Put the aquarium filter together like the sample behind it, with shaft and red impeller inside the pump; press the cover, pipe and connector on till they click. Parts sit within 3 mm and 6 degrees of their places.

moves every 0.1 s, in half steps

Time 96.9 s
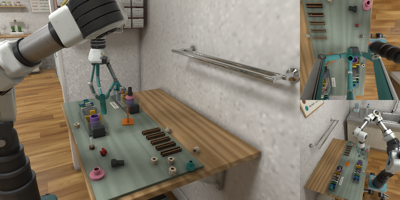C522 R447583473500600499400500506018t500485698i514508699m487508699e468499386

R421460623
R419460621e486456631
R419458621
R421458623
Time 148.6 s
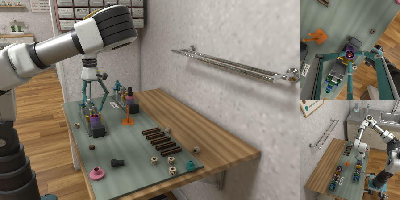C522 R436604483500600500411500455035t500476700i521512699m479512700e474508406

R562478443
R583504427
R596522415
R602532409e484546372
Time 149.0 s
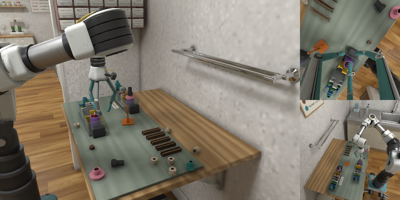C522 R448602472500600501411500455040t500474700i523513699m477513700e474512389

R604534406e477546374
R606534407e472546385
R607534406e468548393
R607536406e466546401
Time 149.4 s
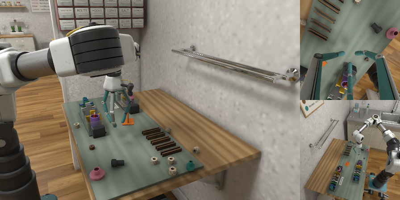C522 R466608457499600501411500455040t500474700i523513699m477513700e470519369

R607534406e463540410
R607534406
R606534407
R603532407
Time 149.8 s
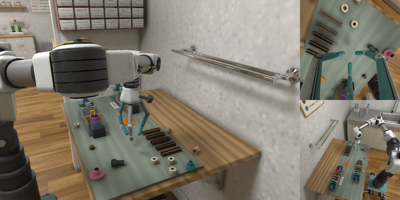C522 R484614441499600501411500455040t500474700i523513699m477513700e464526356

R595530413
R586526424
R568520440e485514475
R550516457
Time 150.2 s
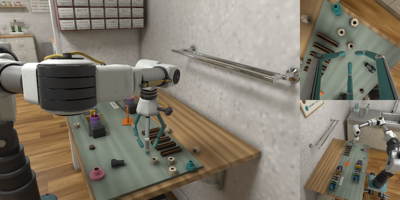C522 R499619428499600500411500455040t500474700i523513699m477513700e460530349

R530508473
R516504485
hold
hold
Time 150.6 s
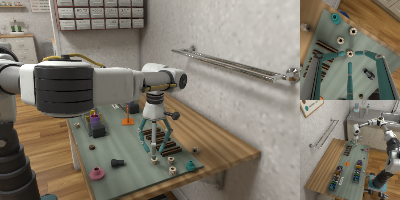C522 R503621424500600500411500455040t500474700i523513699m477513700e460531348

hold
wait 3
R496494502
hold
hold
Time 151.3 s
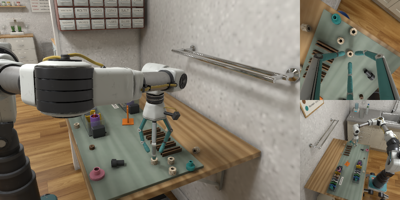C522 R503620424500600500411500455040t500474700i523513699m477513700e460531349

hold
R499498501
R499502501
R496506502
R496520502
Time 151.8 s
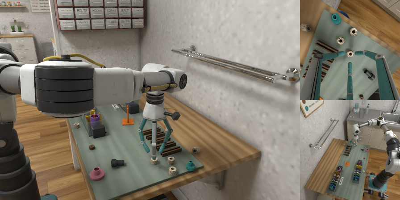C522 R503621425500600500411500455040t500474700i523513699m477513700e460531349

R493532502
R496540502
R496538502t500503500i498499500m503498500
R497530500t500505500i496498500m505497500
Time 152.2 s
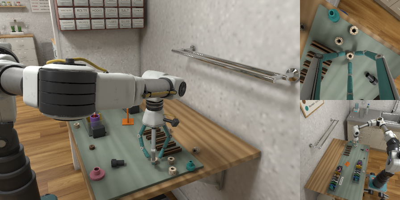C522 R503627425500600500411500455037t500475700i522512699m478512700e460533349

R497518500t500505500i496498500
Rt500505500i496498500m505497500
Rt500505500i496498500m505497500
Rt500505500i496498500m505497500
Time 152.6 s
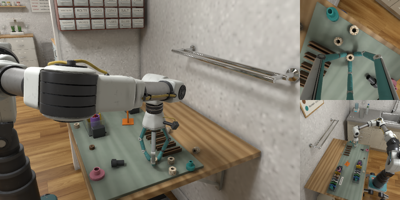C522 R503629425500600500411500455024t500482700i517510699m485509700e461533349

Rt500505500i496498500m505497500
Rt500501500i500499500m501499500
Rt500505498i493496498m508496497
Rt500511496i486492495m514492494
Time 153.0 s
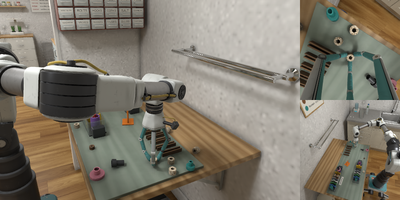C522 R503629425500600500411500455021t500484699i516509700m486508700e461533349

Rt500514494i481489492m518490492
R499496501
R499492501t500512496
R496480504i483490493
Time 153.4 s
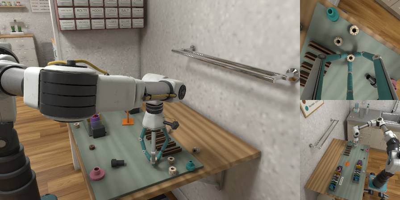C522 R503629425500600500411500455019t500485698i515509699m487507699e461533349

R493464510
R486454528
R474452555e518476530
R464456584e529470548
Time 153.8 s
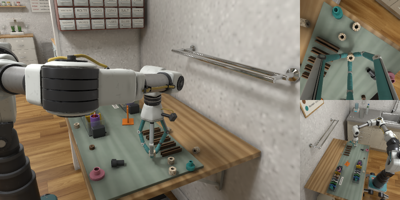C522 R501622430500600500411500455019t500485698i515509699m487507699e461531351

R456458608i482489493m517492494e540468569
R449460621e545472584
R447460627e544468591
R445460629
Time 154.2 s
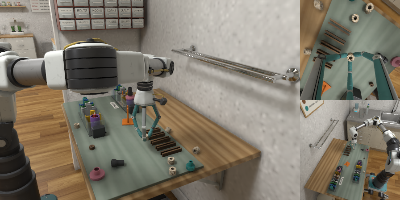C522 R493616449500600500411500455019t500485698i515509699m487507699e468526364

R445460629
R445460629
R445460629
R445460629e524470611
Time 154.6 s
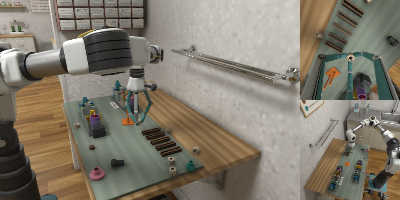C522 R485610470500600500411500455019t500485698i515509699m487507699e474521381

R445460629t500511497i483489493m518493493
R445462626
R446462622
R452468610
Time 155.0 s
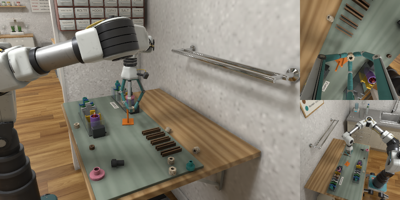C522 R477604490500600500411500455019t500485699i516508699m488508699e476516401

R459476595
R467490572
R478508548i481491493m517492494
R487518526
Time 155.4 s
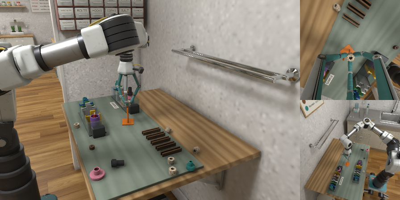C522 R472603502500600500411500455019t500485699i515509699m488508699e476515414

R492518512
R496512504
hold
hold
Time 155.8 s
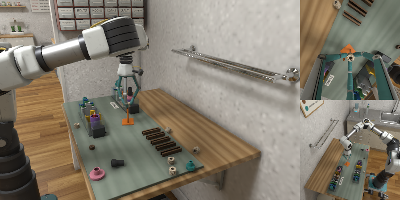C522 R472606503500600500411500455019t500485699i515509699m487508699e476516415

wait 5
R496500502
R496504504i482489492
R496512504
R496518504
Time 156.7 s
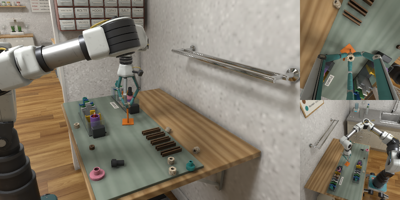C522 R471607503500600500411500455019t500485699i515509699m487508699e477517416

R496528502
R496538502e503516508
R496554502
R497564503
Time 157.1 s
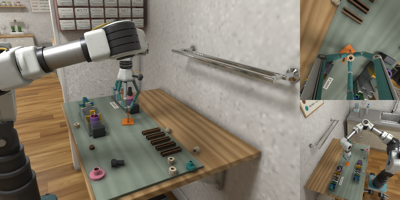C522 R471611503500600500411500455019t500485699i515509699m487508699e477519417

R497572500
R499570499
R499560499
R497546500
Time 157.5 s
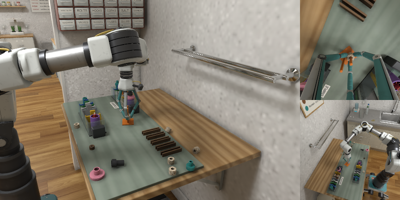C522 R471624503500600500411500455019t500485699i515509699m487508699e478525418

R499528501
R497516500
hold
hold
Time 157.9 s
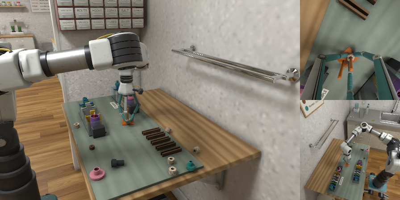C522 R471628503500600500411500455019t500485699i515509699m487508699e478527419

hold
hold
R499496501t500505499i490495497m509496497
R499494501t500501500i500500501m500500501
Rt500499500i501500500m499501500
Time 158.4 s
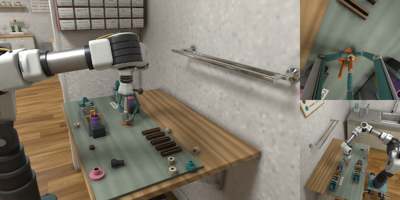C522 R471628503500600500411500455021t500484699i517510700m486508700e478527419

R496494502t500499500i501501500m499501500
Rt500498500i501501499m499501499
Rt500497499i502501499m498501499
Rt500494500i505502500m494503500
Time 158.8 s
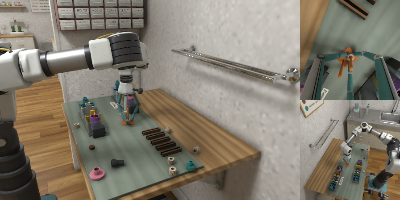C522 R471628503500600500411500455026t500481698i518511699m484509699e478527419

Ri504502500
Rt500496501i502501501
R499496501m498501500
R499492501
R499480501
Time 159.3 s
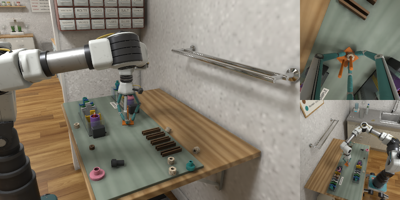C522 R471627503500600500411500455036t500476699i522512700m479512699e478527419

R497460500
R497432500
R499404499e492454488
R503386494500504500500t500497500i501501500m498501500e490446478
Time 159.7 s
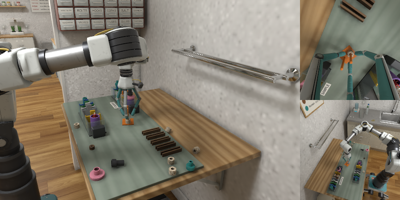C522 R471619503500600500411500455036t500476699i521512700m479512699e478522418

R509380481499510501500e488442465
R518396462499518501500t500498500
R533424440500528500500
R544462421500538500500
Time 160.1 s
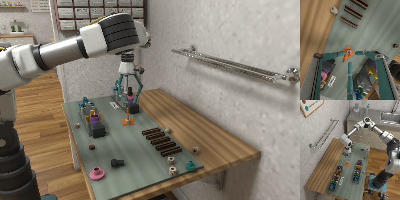C522 R474602498500600500407500462040t500473699i522513700m477513699e476513410

R554494408500544500500
R558516401497548500500
R559526399497548500500
R560528398499548499500
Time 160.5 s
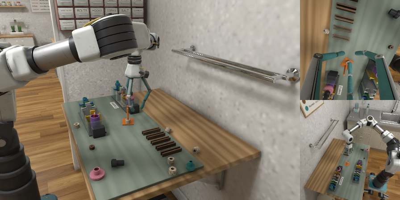C522 R484602483500600500401500487040t500473699i522513700m477513699e476515395

R560530398500548500500e487516410
R559530397500550500500e484518413
R560528398499550499500
R560530398499550499500
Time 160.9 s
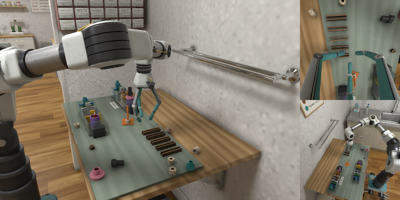C522 R494607466500600500401500515040t500473699i522513700m477513699e473517381

R560530398499550499500
R560530398500550500500
R559530397500550500500
R560530398500548500500
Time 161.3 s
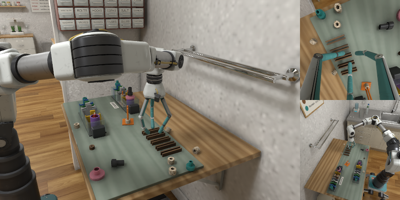C522 R504613449500600500409499542040t500473699i522513700m477513699e470522369

R559528399499548499500e479520443
R558526404499546499500
R551524411499542499500
R543520426499536499500
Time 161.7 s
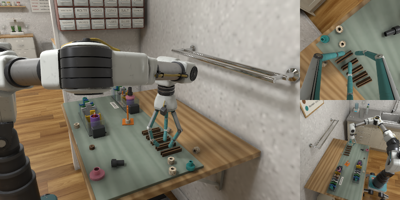C522 R514618433500600500423499564040t500473699i522513700m477513699e466525360

R531516442499528499500
R522510461499520499500
R512504478
R504500490500506500500
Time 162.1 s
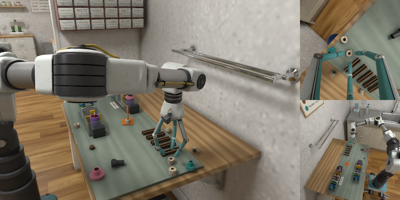C522 R519620425500600500433500574040t500473699i522513700m477513699e465527357

R500498497
hold
hold
hold
R497500500
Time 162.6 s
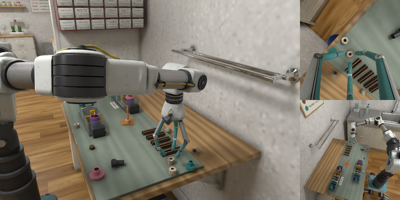C522 R519620425500600500433500575040t500473699i522513700m477513699e465528356

R497506500
R497520500
R497532500
R497540500
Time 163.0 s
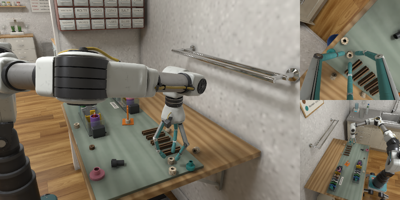C522 R519624425500600500433500575040t500473699i522513700m477513699e465529357

R497538500t500503500i497498500m502499500
R499528501t500505500i495497500m504498500
R499518501t500505500
Rt500505500i495497500m504497500
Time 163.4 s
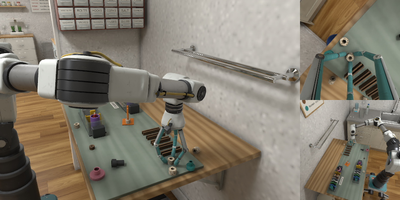C522 R519629425500600500433500575030t500479699i518510700m481511699e466531357

Rt500505500i495497500m504497500
R496498502t500505500i495497500m504498500
Rt500505500i495497500m504498500
Rt500501500i498499499m501499500
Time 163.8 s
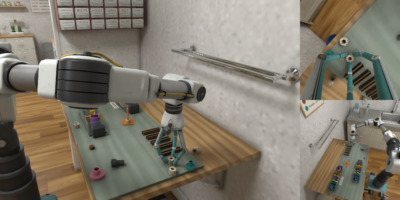C522 R519629425500600500433500575022t500483700i514508701m484509700e466531357

Rt500505498i492495496m508495497
Rt500510496i485491493m515491494
Rt500514495i482490493m519490493
R497496500
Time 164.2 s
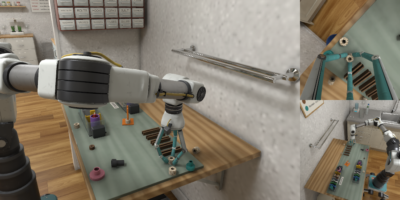C522 R519629425500600500433500575019t500484699i512507699m484509699e466531357

R497492500m518490493
R496478502t500512496
R495458506e499482501
R484442523
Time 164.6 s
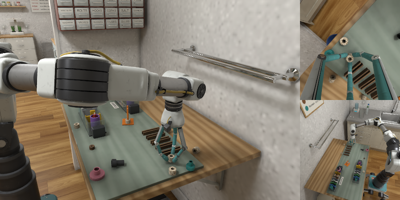C522 R519626425500600500433500575019t500485699i512507699m484509699e465530357

R471436550500498500500
R454442577500494500500
R441452601
R433460615500492500500
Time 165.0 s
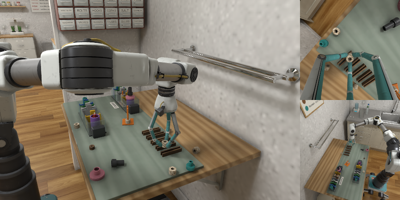C522 R512617437500600500432500573019t500485699i512507699m484509699e467525361

R428466624500492500500e527472571
R425470627500492500500
R425470627500492500500
R425470627500494500500
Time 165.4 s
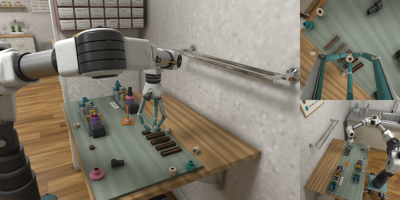C522 R501612458500600500428500570019t500485699i512507699m484509699e472520374

R424470625500494500500
R424470625500492500500i483492494m518489493e519474598
R425470627501492501500e515476603
R425470627501492501500e511478607
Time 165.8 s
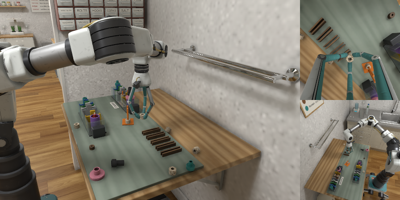C522 R489608478500600500426500567019t500485699i512508699m484509699e475515390

R425470627501494501500e507484609
R427472625500494500500e503486610
R428472621500494500500e495482609
R433474612501492499500e492490604
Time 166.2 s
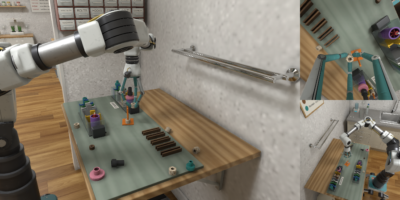C522 R478604498500600499423500564019t500485699i512508699m484509699e476512409

R441480598e489490590
R454494574e493504567
R470512551501498501500e495510550
R483522528501498501500e501516525
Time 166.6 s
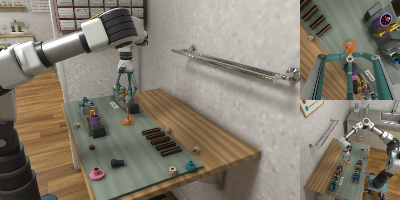C522 R471603510500600500422500562019t500485699i512508699m484509699e474511423

R492520512e502516513
R494512503
hold
hold
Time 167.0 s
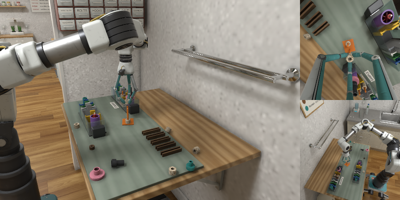C522 R470606511499600500422499562019t500485699i512508699m484509699e474512424

hold
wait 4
R497500500
R497504500t500511497i483492494
R497512497499500499500
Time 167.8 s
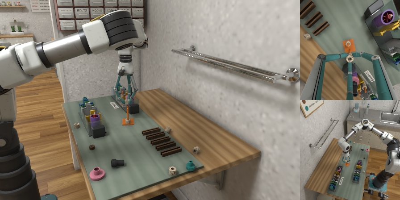C522 R470606511500600500422499562019t500485699i512508699m484509699e474513424

R497520497m519490493
R497528497
R497538500
R497552500
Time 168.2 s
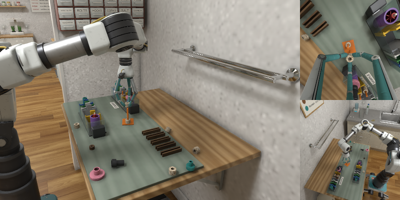C522 R470610510500600500422500562019t500485699i512508699m484509699e475515425

R497566500
R497572500
R497570500
R497558500
